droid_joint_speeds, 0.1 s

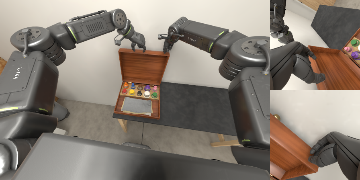R joints 100 15 -109 52 -97 54 -136, 730 -114 1211, 0 0 -100, 100 0 0, 5, tips 13 31 104, 18 48 106, 3 48 105, -11 49 102, -23 50 92. L joints 99 30 -95 74 114 -52 -59, 637 58 1259, 38 0 -93, 1 100 0, 28, tips 13 -11 104, 13 -67 106, 5 -37 63, -8 -34 56, -18 -33 50. Torso joints 915. Base. Head 8 55. Camera 128 10 1574, 56 8 -82, 14 -99 0

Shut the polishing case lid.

[0.01, 0.03, -0.01, 0.04, -0.01, 0.00, 0.02, 0.94, 0.000, 0.000, 0.000, 0.000, 0.000, 0.000, 0.000, 0.000, 0.000, 0.000, 0.000, 0.000, 0.000, 0.000, 0.000, 0.00, 0.00, 0.00, 0.00, 0.00, 0.00, 0.00, 0.65, 0.000, 0.000, 0.000, 0.000, 0.000, 0.000, 0.000, 0.000, 0.000, 0.000, 0.000, 0.000, 0.000, 0.000, 0.000, 0.000, 0.000, 0.000, 0.00, 0.00, 0.00]
